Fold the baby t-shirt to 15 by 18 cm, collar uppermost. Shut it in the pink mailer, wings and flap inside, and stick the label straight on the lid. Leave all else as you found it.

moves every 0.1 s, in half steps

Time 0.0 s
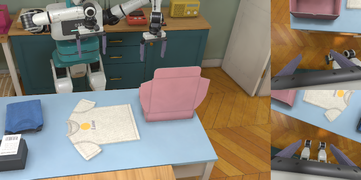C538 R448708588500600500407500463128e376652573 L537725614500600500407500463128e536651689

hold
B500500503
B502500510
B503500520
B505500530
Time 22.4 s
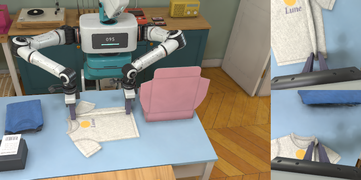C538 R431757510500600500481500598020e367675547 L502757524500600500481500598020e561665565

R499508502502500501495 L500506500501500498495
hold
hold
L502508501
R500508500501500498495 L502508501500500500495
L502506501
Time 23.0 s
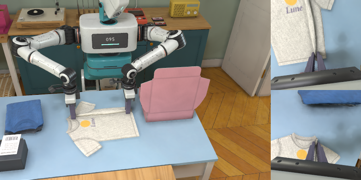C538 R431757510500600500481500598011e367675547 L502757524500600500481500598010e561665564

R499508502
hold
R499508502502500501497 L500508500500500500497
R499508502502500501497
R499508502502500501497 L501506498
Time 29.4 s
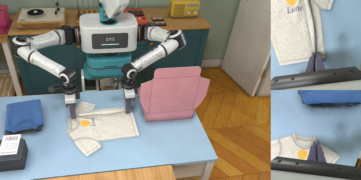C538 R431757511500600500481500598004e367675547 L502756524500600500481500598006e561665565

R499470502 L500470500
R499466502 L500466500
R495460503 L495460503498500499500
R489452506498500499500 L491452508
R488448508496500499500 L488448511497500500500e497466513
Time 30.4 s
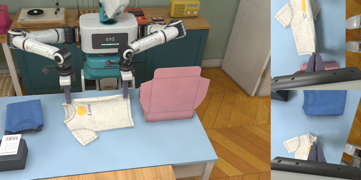C538 R427732514501600496480504598004e361667554 L498732528501600497480504598006e560653570

R481450513497500500500e483482522 L481450515e490470515
R477450517496500499500e478484528 L477450520497500500500
R474450520496500499500e475492529 L473450522496500499500
R474452520496498499500e478492528 L472450520496498499500
R473452519497498500500 L473452522496498499500
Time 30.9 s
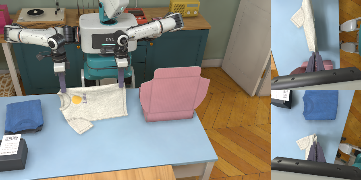C538 R420718519502600492479508598004e355664561 L491718533502600492479508597006e556645574

R473450519497500500500 L473452522496500499495
R474450520496500499500 L473450522496500499500
R473450519496498499500 L473450522496498499500
R473450519497498500500 L472450523e477470517
R473452519497500500500 L473452522496500499500
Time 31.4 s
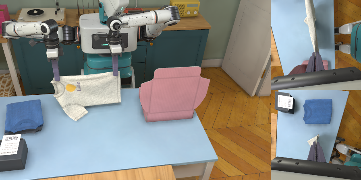C538 R413704524503599488479512597004e350663568 L484704539503599488478512597004e551637578

R473458522497500500500 L473458522
R473464522497498500500 L473464524498498499500
R475466523497498500500 L472466523
R475466523 L472466526497498500500
R473466522497500500500 L472466526
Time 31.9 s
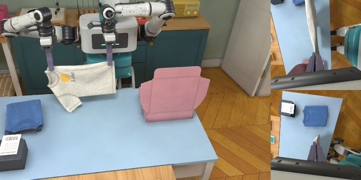C538 R406694530503599486478515596004e347663574 L476694546504599486477515596004e544632581

R473466522 L473466524497500500500
R472466523498498499500e490494523 L473466524498500499500e473478519
R476468521e489486530 L475468523498498499500
R485482514e494488522 L484480515
R495494503
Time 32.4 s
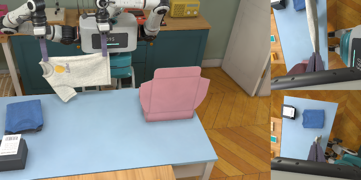C538 R399686536505599484477517596004e344662580 L470685552505599484477516596004e538627585

L501502498499500502500
R500500500499500502500
hold
hold
L500500500
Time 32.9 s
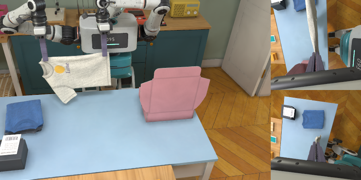C538 R399686535504599484477517596004e344661580 L470685552504599484476517596004e539627585

hold
hold
hold
hold
hold
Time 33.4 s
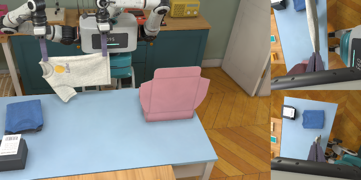C538 R399686535504599484477517596004e344661580 L470685552504599484476517596004e539627585

hold
hold
hold
hold
hold
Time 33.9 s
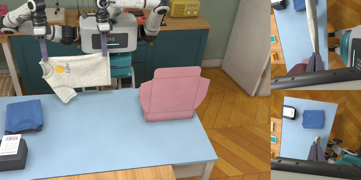C538 R399686535504599484477517596004e344661580 L470685552504599484476517596004e539627585

hold
hold
hold
hold
hold
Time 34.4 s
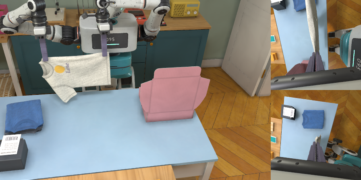C538 R399686535504599484477517596004e344661580 L470685552504599484476517596004e539627585

hold
hold
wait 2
R505510488500498500500 L501510493498498499500
R508520475500496500500 L503520487498496499500
R508524470498494499500 L505524483500496500500
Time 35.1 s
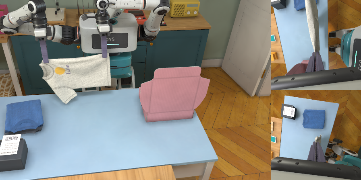C538 R400688533504599484476516596004e345662579 L470688551505598483475517595004e538628585

R508524473 L506524484500496500500
R508524473498496499500 L506524484500496500500
R508524473500494500500 L506524484498496499500
R508522473500494500500 L506524484498494499500
R508522473497496500500 L505524486500494500500
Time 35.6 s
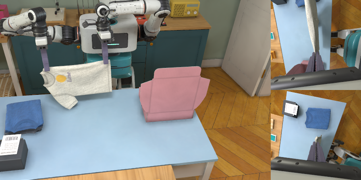C538 R402694525505599484471517594004e345663576 L472694546506598483471518594004e539630581

R514526469498496499500 L506528484500494500500
R515530465500494500500 L509530481500494500500e504508493
R515532465502492501500 L509532478502494501500e505508491
R515532465502494501500 L509532478502494501500e505510488
R515532465502494501500 L510530480502494501500
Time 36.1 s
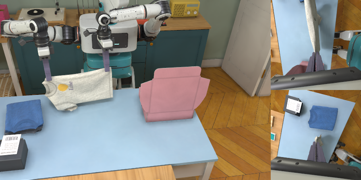C538 R406703516506599485466516593004e348663571 L474703541506599485466516593004e540633578

R513532464500494500500 L510530480502494501500
R516530464500494500500 L509530478500492500500
R515530465500492500500 L507532480500492500500
R515532465500492500500 L509532481502494501500
R515532465500494500500e519498479 L510532480502494501500
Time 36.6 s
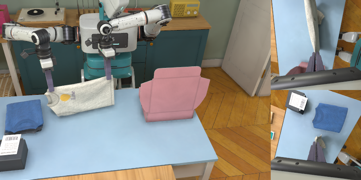C538 R410711506506599487460515590004e352664565 L476711536506599487460515591004e540637574

R515532465502496501500e521494479 L510532477502494501500
R515532468502496501500 L510534477502496501500
R515534468503496503500 L511534478503496503500e503516487
R515534468503496503500 L511532478503496503500e502516489
R514534469503496500500 L511532475502496501500e502518486
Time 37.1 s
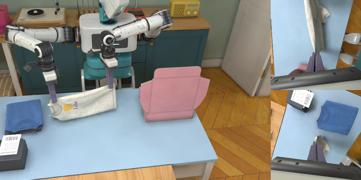C538 R414721497505599490456511589004e359664557 L479720529505599490456512589004e541642571

R515534468503496500500 L511534475502496501500e502520483
R515532468502496501500 L510534477504496501500e500522484
R515534468502496501500 L510534477503496503500e502522486
R515534468502496501500 L510534477503496503500e502522486
R516532469503496503500 L513534477503496503500
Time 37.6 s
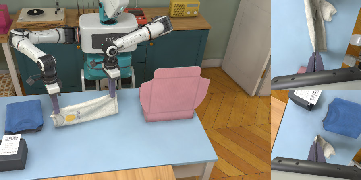C538 R418730489504600493453508588004e366666550 L482730523504600493453508588004e542648566

R515532471 L513534477
R513534474502498501500 L514534475502498501500
R511534475503498503500 L513532477503498503500
R514534475 L513532477503498503500
R515534474502500501500 L513534477
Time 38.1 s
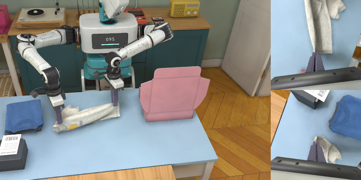C538 R422739481502600496451505587004e375670544 L485739516502600496452504587004e543655562

R514534475503500503500 L513534477503498500500
R514534475 L513534477504498501500
R514534475502498501500 L511534478e498524490
R513534474504498501500 L511534478503500503500e495522490
R513530477 L511532478
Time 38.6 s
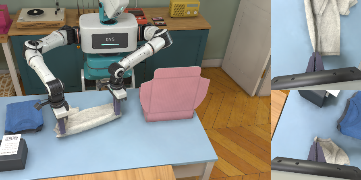C538 R426749474501600500451501587004e385675538 L489748510501600499451501587004e542663559

R508518485 L508520485502498501500
R502506494
hold
L500500500
hold
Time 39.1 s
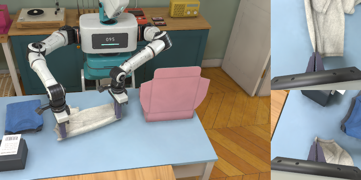C538 R427751472501600500451501587004e388677537 L490751508501600500450501587004e542665558

hold
R495500496 L498502493500502500500
R492502491499502502500 L495504485
R489506488 L493504481498502499500
R489506488498502499500 L495504482497502500500
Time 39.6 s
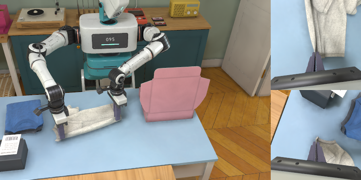C538 R425752470500600499452501588004e389677537 L489752505501600499452501588004e540666557

R491504489498502499500 L493504483497504500500
R491504489497504500500 L495504482
R491504489497504500500 L495504482498502499500
R489504488 L495506482497502497500
R493506486 L496506483
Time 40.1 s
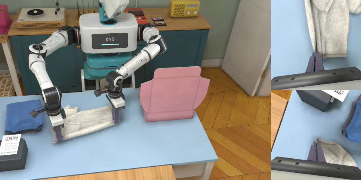C538 R422753467501600497454503589004e389679536 L487753500502600497455503589004e536669556

R498508487500502500500 L499508483499502502500
R498508487 L498508485
R496508489 L498508485
R498504493
hold
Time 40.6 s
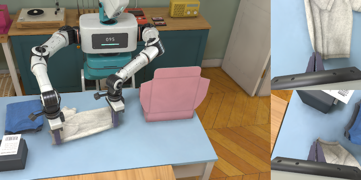C538 R422755464501600497455503589004e392681535 L487755497501600497455503589004e533672555

hold
hold
hold
R500500500498502499518 L500500497501500498518
R500500497
hold
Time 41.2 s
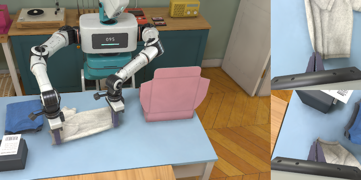C538 R422755464501600497456504590004e392681535 L487755496502600497455503589004e532673555

hold
R502502501
hold
R500500500
hold
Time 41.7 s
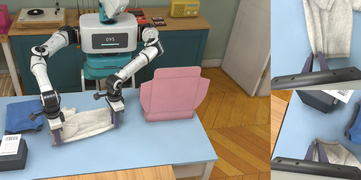C538 R422755464501600497456504590022e392681535 L487755496502600497455503589022e532673555

hold
hold
hold
R500490500 L500490500
R500482500 L500480500
R500478500 L501476498
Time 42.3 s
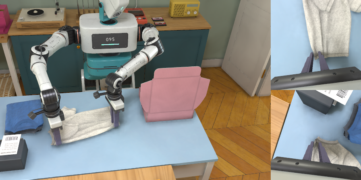C538 R422752464501600497456504590022e392680535 L487752496502600497455503589022e533672555

R501478498 L501478498497500500500
R501478498 L500478500e502482504
R500474500500498500508 L500476500500500500508e498482506
R497462503 L499464504e499478507
R498450509498500499517 L498450511498500499516
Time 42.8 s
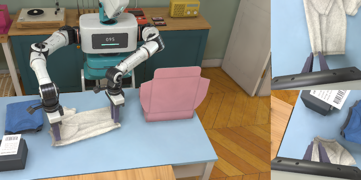C538 R422744464502600496455504589022e392676536 L487744497502600496455504589024e533667557

R497444513 L497442513
R495444517498500499516 L495444514498500499507
R500452543500502500500 L493454526500502500500
R504460571e441462531 L488460540502502501500
R508464582503502500500 L486462549504504501500e514466518
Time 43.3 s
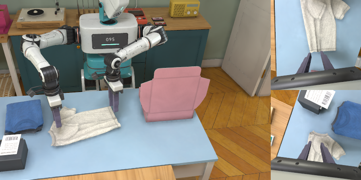C538 R422730476502600495456505590041e382668541 L485730505502600496456505590041e536658560

R508464585504504501505 L486464549504504501505e511466518
R508464585 L486466546
R507464586504502501500 L485464548502502501500
R508464585506502500500 L485462548504502501500
R508464585506504500505 L485464548504502501505
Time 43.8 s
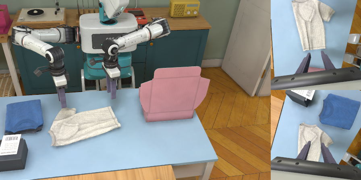C538 R424720499501600498458503591051e369661550 L481720518501600498459502591052e539650565

R508464585504504501500 L486466546504502501500e507476517
R508466579504502501500 L487466545503504503500e505474518
R506480551 L492480527
L498494509
hold
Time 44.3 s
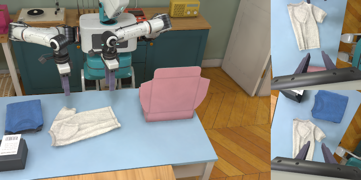C538 R426715512501600499460501592051e365659555 L478715525500600499461501592051e541645568

hold
R494530513502500501496 L495532506501498498496
R490562526502500501492e476518509 L489564509501498498492
R486576531e471524512 L485576511
R488574529500498500489e472530510 L487574512500500500488
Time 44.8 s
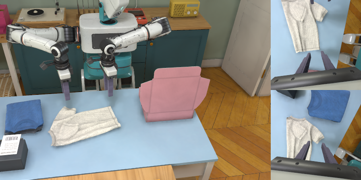C538 R424728517500600500460500591048e361662557 L476728527500600500460500592039e540649566

R489574530e475530510 L488574514500498500500
R488574529500500500496e478528510 L488574511500498500497
R486572531500500500500e478530510 L488574511
R488570529e482528508 L488570511
R493558517 L492558506500498500500
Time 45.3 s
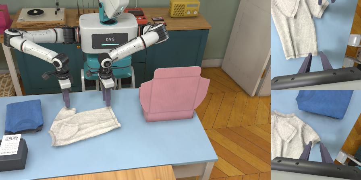C538 R420747525500600500459500591036e355670559 L473748530501600500459500591036e537656561

R498542506 L499544502
R500536500 L501536498
R500534500 L500532500
R500520500 L499520502
R500506500
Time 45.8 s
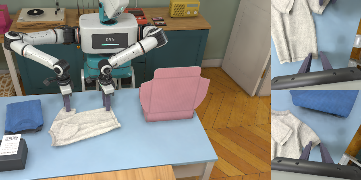C538 R420755525500600500459500591036e354674558 L473756530501600500458500591036e536661559

hold
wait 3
R500502500 L501502498
R500504500
R500506500 L500504500
R500506500
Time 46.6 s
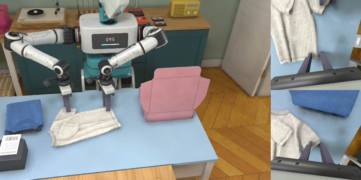C538 R420756526500600500459500591036e354674558 L473756530501600500458500591036e536661559

R500506500
R500506500500500500493 L500502500500500500494
R500506500
R500508500
R500508500502500501504
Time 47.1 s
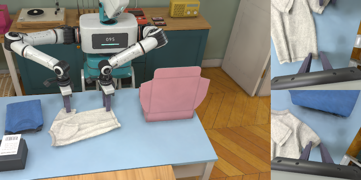C538 R420757525500600500459500591030e354674558 L473756530501600500458500591030e536661559

hold
L500502500
R499508502501500498494 L500504500500500500494
hold
hold
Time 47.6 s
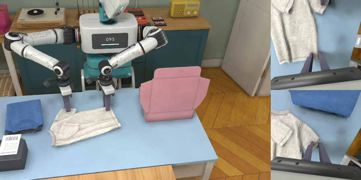C538 R420757525500600500459500591024e354675558 L473757530501600500458500591024e536661559

L498502499
L498504499
L500506500
hold
hold
hold
hold
hold
hold
hold
hold
hold
L500506500
hold
hold
hold
hold
hold
hold
hold
hold
hold
R499510502
hold
R500508503
hold
hold
hold
hold
hold
hold
hold
hold
R499510502
hold
R499508502
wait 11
R499510502502500501494 L500506500502500501493
hold
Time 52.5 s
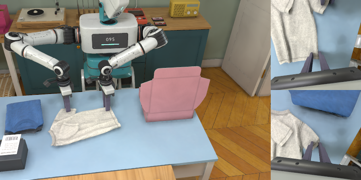C538 R420757525500600500459500591024e355675558 L473757530501600500458500591024e536661559

R499508502
L500508500500500500504
hold
L500506500
R500510503503498500493 L500506500503502500494
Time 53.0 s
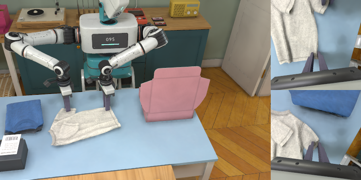C538 R420757525500600500459500591018e355675558 L473757530500600499458501591018e537661559

hold
hold
R497508503
R497508503502500501497 L499506502500500500496
R500508503502500501497
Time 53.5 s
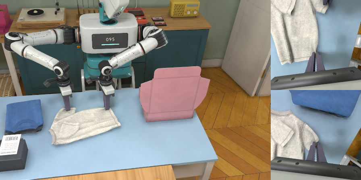C538 R420757525500600500458500591007e355675558 L473757530500600500458500591007e536662559

R500510503502500501497
hold
R499508502 L499506502503500500495
hold
hold
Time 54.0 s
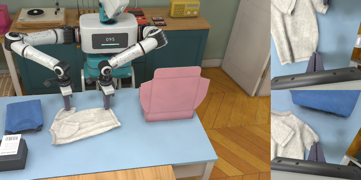C538 R421757525499600500458500591003e355674558 L473757530501600500458500591004e536662559

L502506501500500500500
hold
hold
hold
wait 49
R500490500501500498500 L500500500
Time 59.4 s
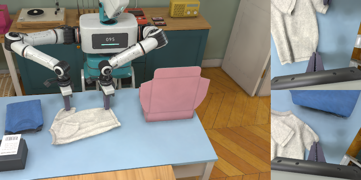C538 R421757525499600500458499591003e355674558 L473757530500600500458500591003e536662559

R501472498 L500492500502500501500
R504462493 L500486500
R506462487 L501484498
R507464483 L501486496
R510466480 L501486496
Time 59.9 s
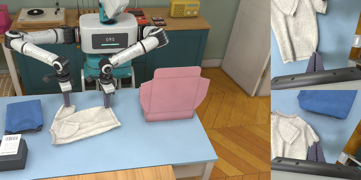C538 R422747522500600501458499591003e356672558 L473753529500600501458499591003e537661559

R511470475 L501488496
R513472474 L502490494
R514476469 L504490495
R516478466 L504490495
R515482465e525484484 L504492493
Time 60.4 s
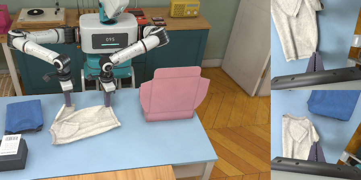C538 R426740514500600501458499591003e361669554 L474750528500600501458499591003e538660560

R516486464 L502496491
R517490462 L504498493
R519492461 L502498494
R517496459 L502498494
R517500459 L504500493
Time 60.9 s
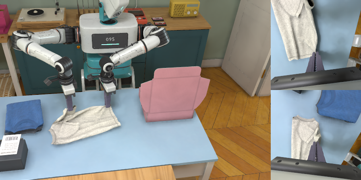C538 R430738503500600501458499591003e369667548 L475749526500600501458499591003e538660560

R519506461 L504502493
R517508462 L504502493
R516512464 L504504493
R516516466 L502504494
R515518468 L502506494
